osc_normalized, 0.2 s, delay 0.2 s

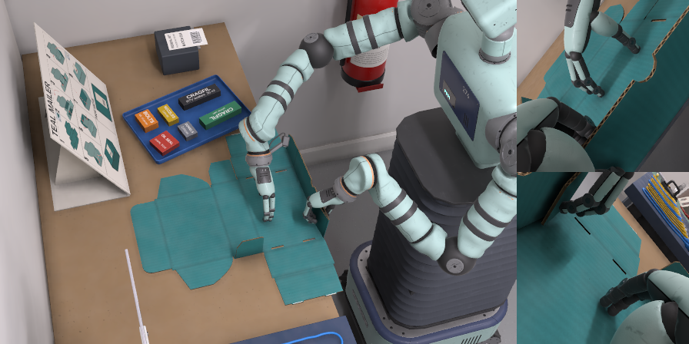R 562 -18 814, 5 0 -100, 8 100 1, 70, tips 12 -1 105, 17 82 105, 4 81 105. L 449 66 833, 0 0 -100, -99 16 0, 8, tips 13 -29 103, 17 -50 104, 3 -50 104. Base. Camera 921 1069 2307, -19 -61 -77, -96 28 2

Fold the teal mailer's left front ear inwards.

[0.000, 0.000, 0.000, 0.000, 0.000, 0.000, -0.38, 0.006, -0.007, -0.005, 0.000, 0.000, 0.000, 0.000, 0.000, 0.000, -0.004, -0.003, 0.014, 0.000, 0.000, 0.000, 0.70, 0.000, 0.013, -0.002, 0.001, -0.017, -0.002, 0.000, -0.006, -0.002, 0.000, 0.000, 0.000]
